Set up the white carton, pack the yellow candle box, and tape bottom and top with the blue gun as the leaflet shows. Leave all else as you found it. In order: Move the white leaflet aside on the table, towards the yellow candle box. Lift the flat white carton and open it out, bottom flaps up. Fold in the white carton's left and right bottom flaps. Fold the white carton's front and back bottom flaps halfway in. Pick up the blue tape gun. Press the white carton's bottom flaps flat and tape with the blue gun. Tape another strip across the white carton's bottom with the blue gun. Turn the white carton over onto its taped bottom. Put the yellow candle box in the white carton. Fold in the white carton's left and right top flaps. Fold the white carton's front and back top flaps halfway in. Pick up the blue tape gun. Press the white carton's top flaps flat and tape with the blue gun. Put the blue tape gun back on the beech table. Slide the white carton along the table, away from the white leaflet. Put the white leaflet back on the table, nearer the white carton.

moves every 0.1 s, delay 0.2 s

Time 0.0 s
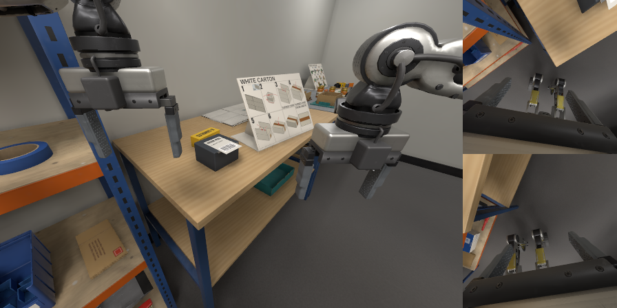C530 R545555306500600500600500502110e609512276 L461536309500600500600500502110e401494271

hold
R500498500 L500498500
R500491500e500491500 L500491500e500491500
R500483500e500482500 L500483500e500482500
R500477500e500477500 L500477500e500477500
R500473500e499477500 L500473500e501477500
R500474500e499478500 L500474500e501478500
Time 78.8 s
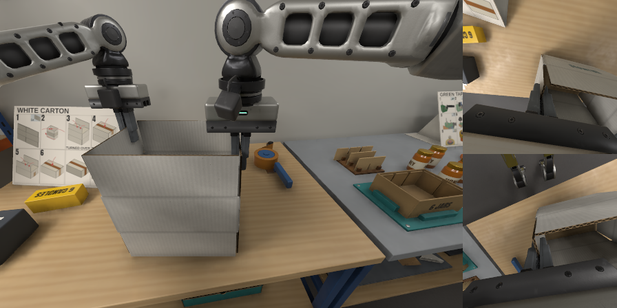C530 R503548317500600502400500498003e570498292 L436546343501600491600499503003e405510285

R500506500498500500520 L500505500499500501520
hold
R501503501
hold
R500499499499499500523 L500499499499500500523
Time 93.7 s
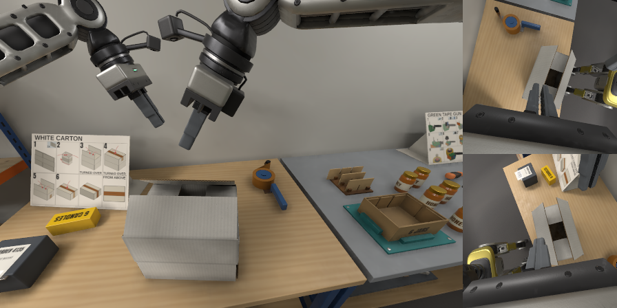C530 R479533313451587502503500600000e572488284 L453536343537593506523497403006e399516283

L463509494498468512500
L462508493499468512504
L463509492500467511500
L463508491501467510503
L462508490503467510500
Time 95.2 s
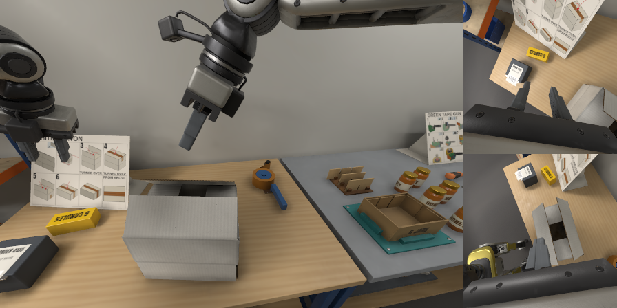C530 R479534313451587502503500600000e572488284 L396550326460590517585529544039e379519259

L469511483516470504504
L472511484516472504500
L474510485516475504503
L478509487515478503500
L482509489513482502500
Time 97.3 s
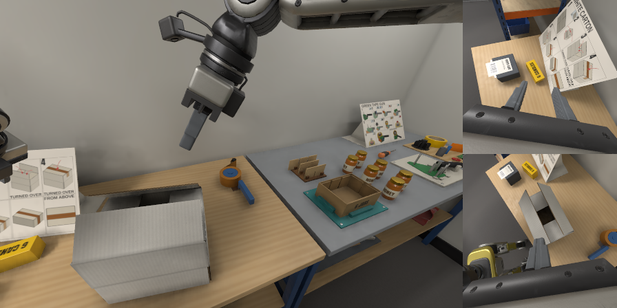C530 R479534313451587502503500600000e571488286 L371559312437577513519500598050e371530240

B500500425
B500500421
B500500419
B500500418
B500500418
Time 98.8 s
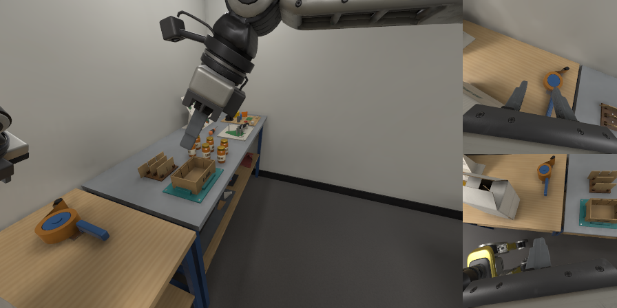C530 R479534313451587502503500600000e573488284 L371559313437577513519500598050e372530243

R499500499 B500500464
B500500472
B500500479
L499500499 B500500487
R499500500
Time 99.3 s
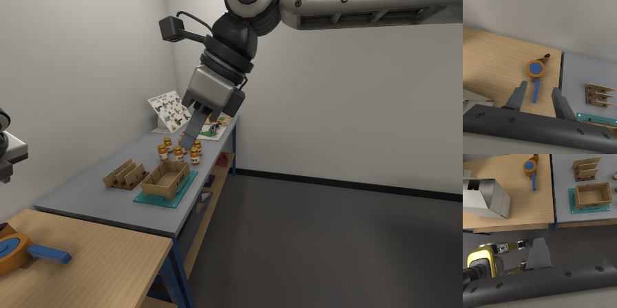C530 R479534313451587502503500600000e573488284 L371559313437577513519500598050e372530243

L499500499
hold
hold
L500502500
L500514502
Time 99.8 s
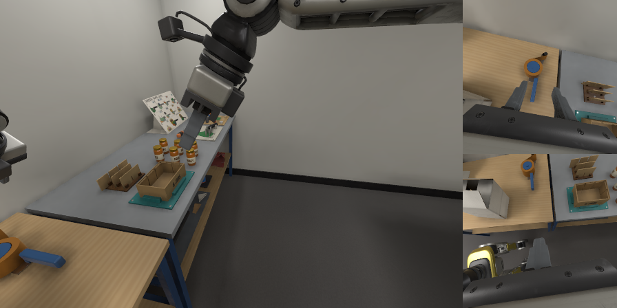C530 R479534313451587502503500600000e572488284 L371559312437577513519500598050e372530243

L500528504500499501500
L500538504
L501543504
L502548503
L502550503
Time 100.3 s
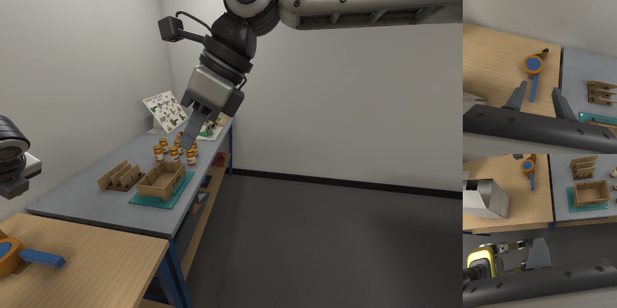C530 R479534313451587502503500600000e572488284 L371574314436576512518500598050e372533243

L502549501
L502546500
L502540499500501499500e501505508
L502533498e502503507
L501519499e501501504
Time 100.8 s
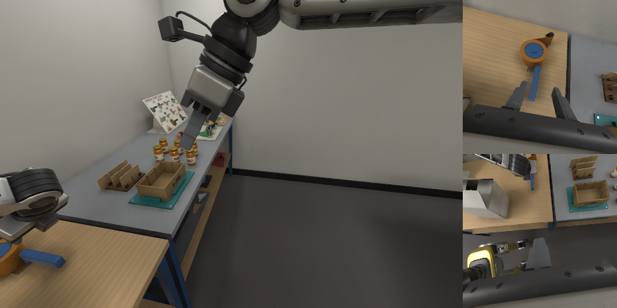C530 R479534313451587502503500600000e572488284 L372598314436576512518500598050e372536247

hold
hold
hold
hold
hold
hold
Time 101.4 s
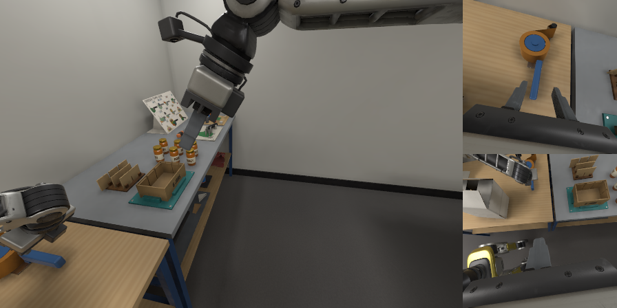C530 R479534313451587502503500600000e572488284 L372605314437577513519500598050e373537249

Re499500500 Le501495502
Re499500500 Le501490504
Le502489504
Le502491504
Le502489504
Le502489504
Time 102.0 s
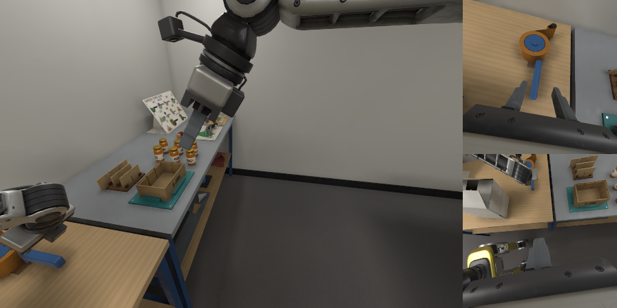C530 R479534313451587502503500600000e572488284 L372605314437577513519500598050e374533250

L500500500
hold
hold
hold
L490516501500499500500e500508502
L480533503500498500500e500516504
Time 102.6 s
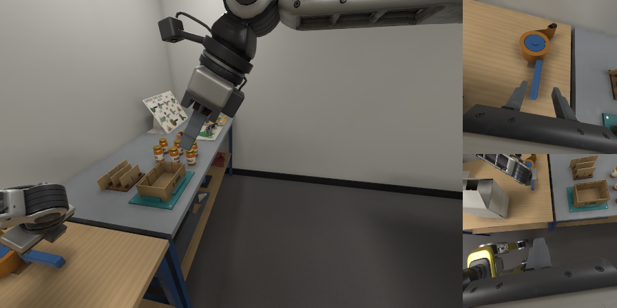C530 R479534313451587502503500600000e572488284 L372605314437577513519500598050e374530251

Re500501500 L475540503500498500500e501521505
Re500500500 L476538503500498500500e502521505
L481530502e502514504
L485521502500500500496e502508504
L487517503e502508503
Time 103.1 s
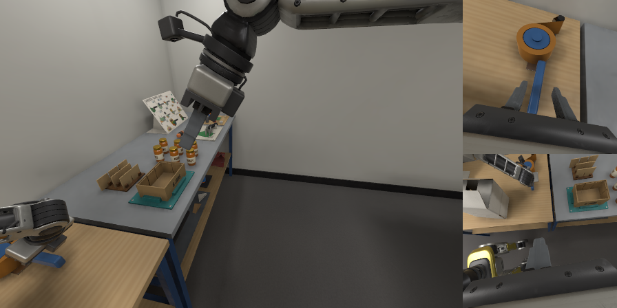C530 R479533313451587502503500600000e573488284 L361622315436577510516500599050e375539254

L487518503e502511502
L487518502e503509505
L488516502e503506505
L493509502
hold
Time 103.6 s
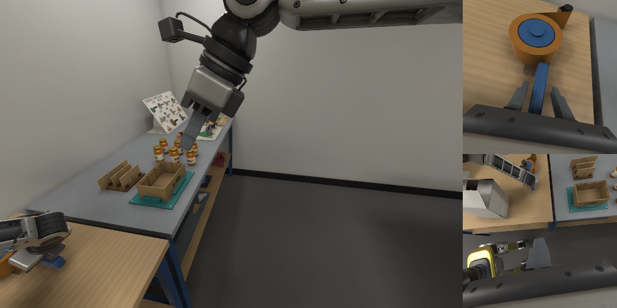C530 R479534313451587502503500600000e573488284 L354632316436577510516500599046e377544257

hold
L500500499500500500484
hold
L499500500
hold
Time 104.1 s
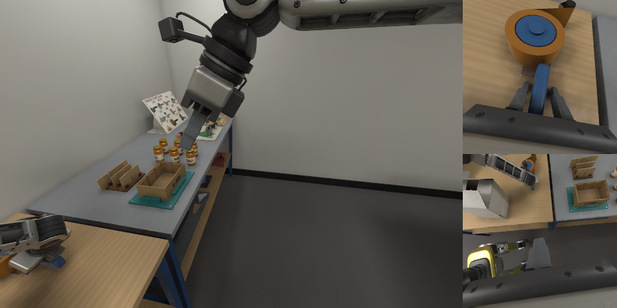C530 R479534313451587502503500600000e572488284 L353633317437577510516500599030e377545257

L500500500
L500500500500500500485
hold
hold
hold
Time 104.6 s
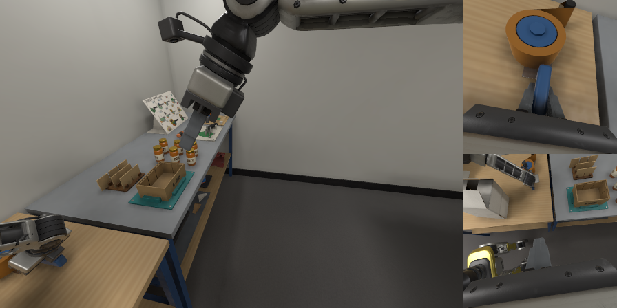C530 R479534313451587502503500600000e572488284 L353634317437577510516500599022e377545257

L500500500500501500490
hold
hold
L500500500500500500500
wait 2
L500488500
L500476500
L500468501
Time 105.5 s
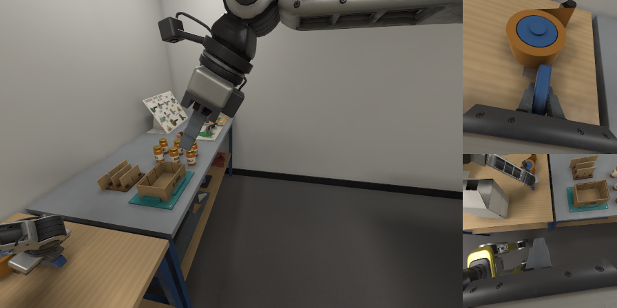C530 R479534313451587502503500600000e572488284 L353633316437577510516500599022e377545257

L501469500
L500481500
hold
L500499500
L500498501500500502500
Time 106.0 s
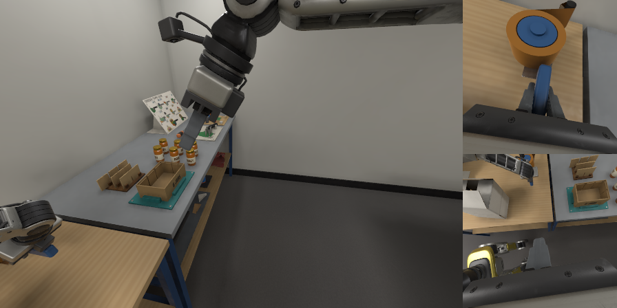C530 R479534313451587502503500600000e573488284 L353621316438577510516500599022e374541251

R500500500500500500510 L500496500
R499499501500501500507 L501484500
R497499501501502500509 L502470500500500502500
R497498501 L504459500
R497498502501501500508 L505455499
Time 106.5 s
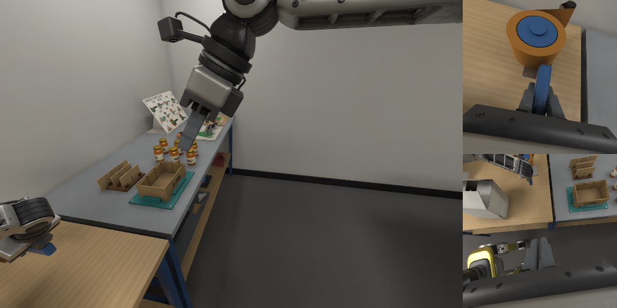C530 R478534313451587503505500600005e572488284 L353615317437577510516500599022e373539248

R497498503501502500500 L506452499
R497499503501502501504 L507451499
R497499502501502501500 L507449499
R497499502501502500505 L507449499
R496498502501502500500 L507453500499502502500
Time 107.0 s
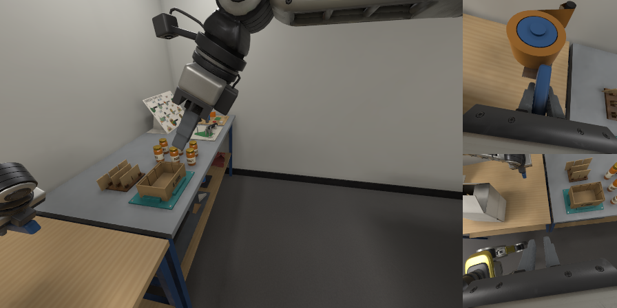C530 R476533314451587505507498600017e571487284 L356592316437577510516500599022e372536243

R496498502501502500506 L508459501497504502500
R496498503501503501500 L509464504495508502500e502491503
R496498503501503501506 L511468508493513502500e502489506
R496497503501503501500 L513471511491519502500
R495496504502503501507 L515474512489523503500
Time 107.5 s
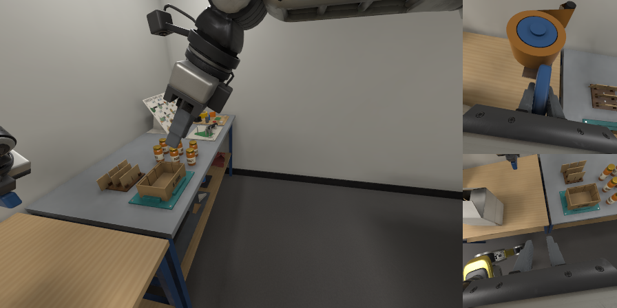C530 R474532316450586509512496599034e568486284 L361570317438577512525505597022e372533242

R494496504502504502500 L517473513488526504500
R494496504501504503507 L519470515487528505500
R495496504501504502500 L520469514487529505500
R494496504501504502508 L520469514487530506500
R493496504501504502500 L519469513489530507500
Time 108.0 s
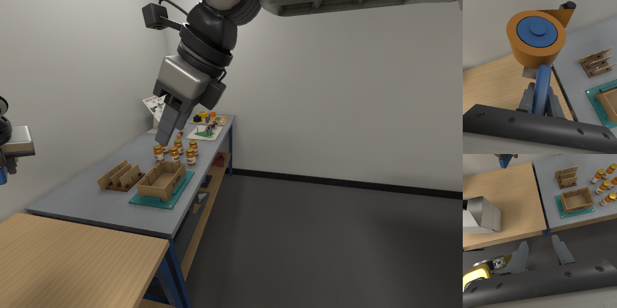C530 R471530318449585514518495598048e566485283 L370555324443579523566526571022e373528246

R494496504502504502506 L520469512490529507500e505485507
R495496504502504502500 L521469512490529508500
R495496504501504503507 L521468511491530509500
R495496504501504503500 L521469511492530509500
R495496504501504502505 L520469510492529510500
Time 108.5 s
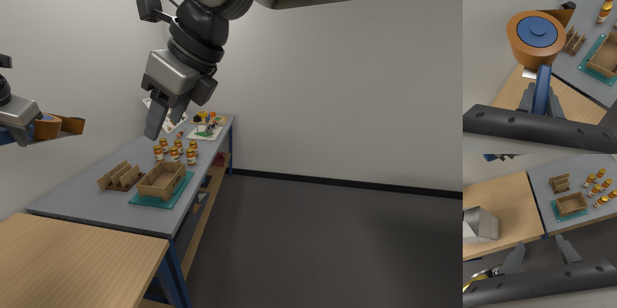C530 R467528320447582521526493596069e564483282 L380539331452580535587545517022e376521251

R495496503501504502500e495495496 L521469509493529511500
R496496504500504503506e497496496 L522469508494530511500
R496496503500503503500 L522468508495530511500
R496496503500503503505 L522468508495529512500
R495496503501504503500 L523469507496529513500
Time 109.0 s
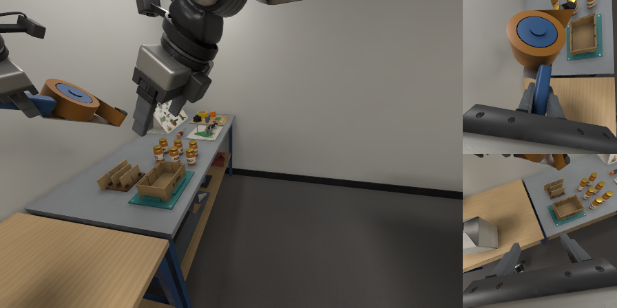C530 R465525323444579525534494594080e562481280 L393521337462579549568559457022e380512256

R496496503501504503505 L523469506497529513500e508485503
R496496503500503503500 L522469505497529513500e508485502
R496495503500503503505 L523470504497529514500e508487503
R496496503500504503500 L523470504499529514500e508488503
R497496503501504503503 L523469504500529514500e509488503
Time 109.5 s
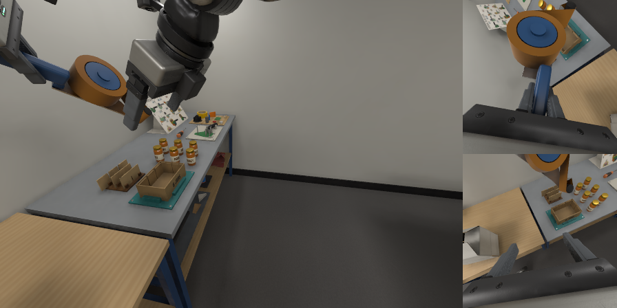C530 R462523324442576529540495591095e560481279 L405505340473576559518564425022e385505260

R497497503501503503500 L523470503500528515500e510488503
R497497502500502502503 L524470502500528516500e510488503
R498497502500502502500 L524471502501528516500e510488503
R498498502500502502500 L523471501502528516500e510489503
R499498501500502502500 L523471500502527517500e512489503
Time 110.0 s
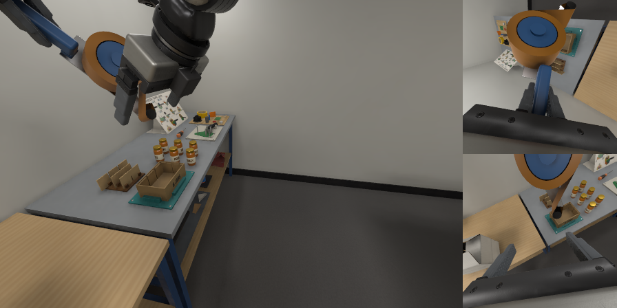C530 R460522326440573533545497589101e559480278 L417491342485573567464559428022e390499262

R499498501500502502504 L523471499503527517500e512489503
R499498502 L524471499503527517500e512489502
R498498501500502501503 L523472498504526517500e512489502
R498498501500502502500 L522474498504525516500e512490502
R498498501500502502500 L521477498504523515500e512491502
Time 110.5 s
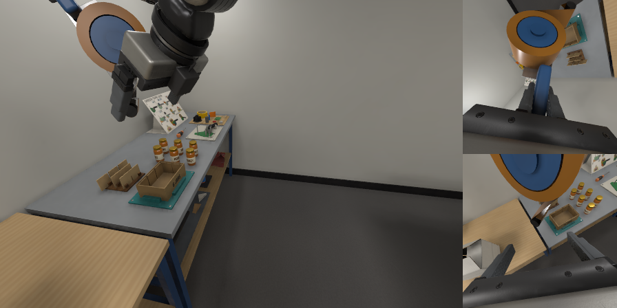C530 R460521327439571535548498588108e559479278 L429476342498568573417540461022e397492264

R499498502 L519479498504520514500e511492500
R499498502500501501500 L515483498504516512500
R499498501500501501500 L509489498503510506500
hold
hold
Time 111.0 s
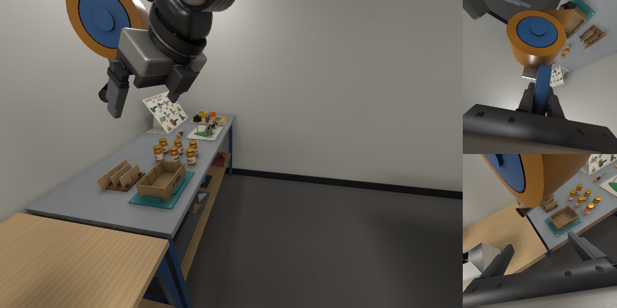C530 R459520328438570536551500586108e558479277 L439465341508564576401517497022e404486265

hold
hold
B500500504
B500500512
L499499499500500499500 B500500521
B500500529
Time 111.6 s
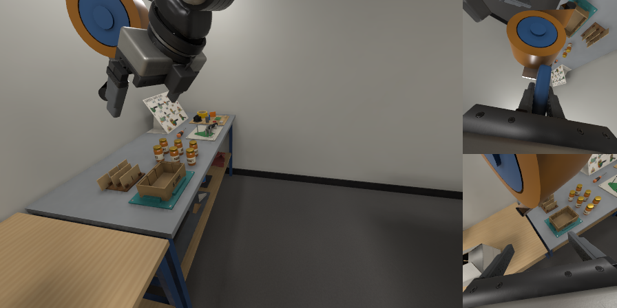C530 R458520328438570537551500586108e557479277 L439465341509563577401517498022e403486264

R499500499 L499499499 B500500537
B500500545
L499499499 B500500552
B500500559
L499499499500499499500 B500500564
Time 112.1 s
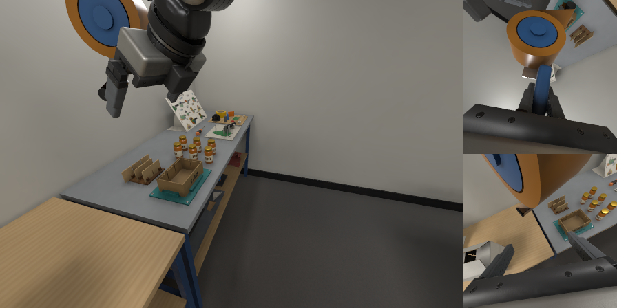C530 R458520328438570537551500586108e556479278 L439465341510563577401517498022e403487263

B500500569
B500500574
R499500499 B500500577
B500500580
B500500581
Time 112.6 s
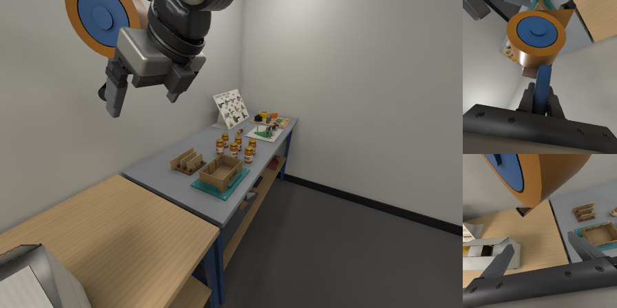C530 R458520328438570537551500586108e556478278 L439465341509563577402517497022e402487262

L500498498 B500500582
B500500582
B500500581
B500500579
B500500576
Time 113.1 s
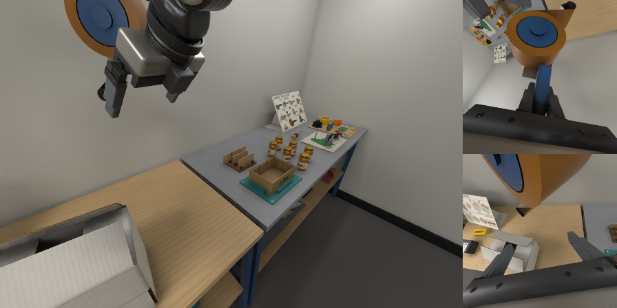C530 R458520327438570537551500586108e557478277 L439465341509563577402517497022e404486265

B500500572
B500500568
L501499500 B500500563
R501500500 B500500556
B500500549
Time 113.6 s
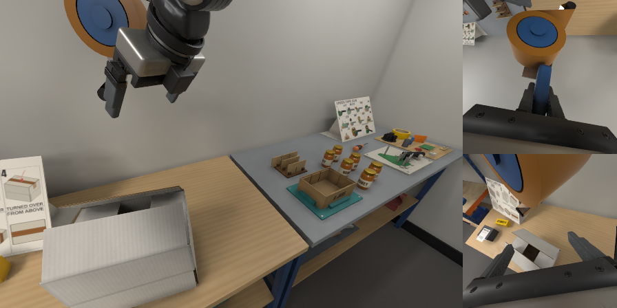C530 R458520327438570537551500586108e557478277 L439465341509563577402517497022e404486265

L502499499 B500500542
B500500535
R501499500 B500500527
L501499500 B500500518
B500500509
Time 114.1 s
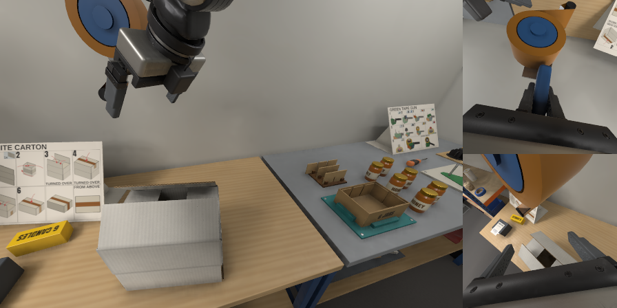C530 R458520328438570537551500586108e557479277 L439465341509563577402518497022e403486264

R502500500 L502499500
hold
hold
hold
L500499500500501499500
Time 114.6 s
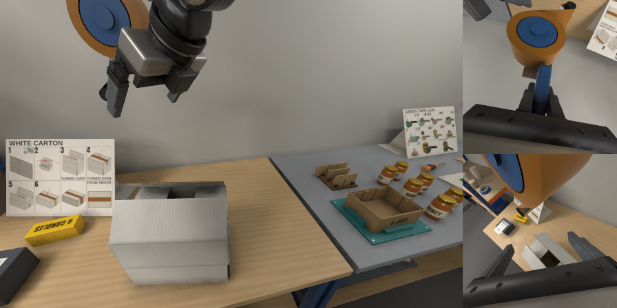C530 R459520328438570537551500586108e558479277 L439465341509563577402517497022e404486265

hold
R500500500
hold
hold
R500501500 L500501499
R500507500e500507500 L500506499e501506500
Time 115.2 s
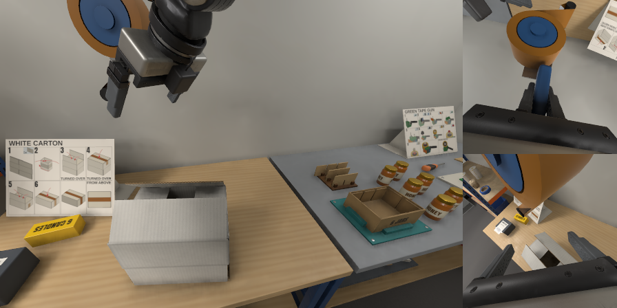C530 R459520328438570537551500586108e558479277 L439465341510564577402518498022e404487265

R500514499e500515500 L500513500e502514500
R500521499e500520500 L500519500e501520500
R500525500e501521500 L501524499e497523500
R501525500e500521501 L500524499e497523500
R500523500e500521501 L500522500e499522500
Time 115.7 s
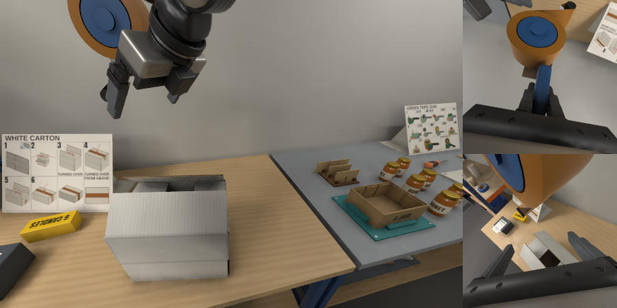C530 R459520328438570537551500586108e558477277 L439466341510564577402518498022e404486265

R500520500e500521500 L500520499e500520500
R500519499e500521500 L500519499e501520500
R500519499e500521500 L500519499e501520500
R500521500e500521500 L500520499e501521500
R500522500e500521500 L500520499e500521500
